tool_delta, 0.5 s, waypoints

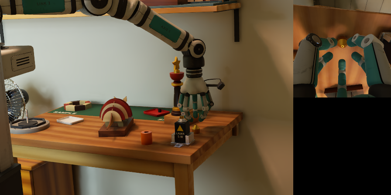R 156 446 1746, 0 100 1, -97 0 -24, 43, tips 0 -30 146, 28 -9 147, 18 24 147, -18 24 147, -28 -9 147. Base. Camera 510, -1 20 98, 100 6 0

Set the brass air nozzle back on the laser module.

R501500546500500500495t500502500i498501500m498498500r502498500l501500500 B500500500
